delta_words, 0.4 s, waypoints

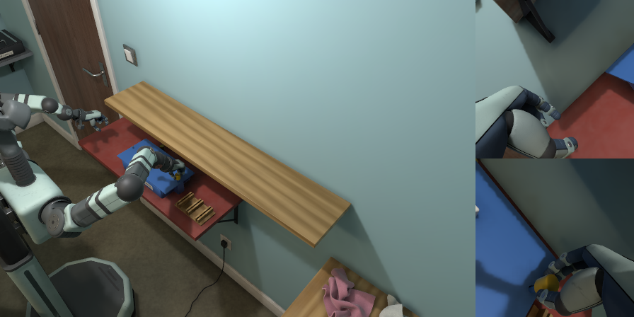R -254 1212 1168, 1 100 1, 66 -2 75, 15, tips 13 27 104, 20 54 105, 5 54 105, -8 36 47. L -642 1161 1447, 25 96 12, -64 26 -73, 18, tips 13 -18 104, 13 -61 105, 5 -36 62, -8 -34 56. Base. Camera 2116, 1 69 73, 100 -1 0

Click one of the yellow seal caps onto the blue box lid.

R right 1 down 1 close 15t502522491i498487496m500487494r500500500 L right 0 tipaway 0 close 1t500501500i500500500m500500500r500500500 B500500500
